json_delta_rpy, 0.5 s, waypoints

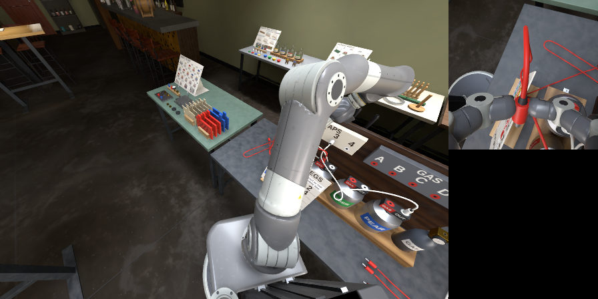R 445 -333 1204, 25 49 -83, 75 -64 -16, 11, tips 0 -19 157, 30 94 176, 0 15 159, -30 94 176. Base. Camera 15 142 1669, 62 -12 -77, -19 -98 0

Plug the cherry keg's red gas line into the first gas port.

{"arm": {"position": {"x": -76.5, "y": -40.8, "z": -2.9}, "rotation": {"roll": -0.6, "pitch": -5.3, "yaw": -29.8}, "grip": 0.00, "thumb": {"thumb_x": 0.0, "thumb_y": 14.2, "thumb_z": -7.4}, "index": {"index_x": 0.0, "index_y": 0.1, "index_z": -0.1}, "middle": {"middle_x": 0.0, "middle_y": -22.4, "middle_z": -13.4}, "ring": {"ring_x": 0.0, "ring_y": 0.1, "ring_z": -0.1}}, "base": {"forward": -0.1, "left": 0.0, "turn_left": 0.0}}
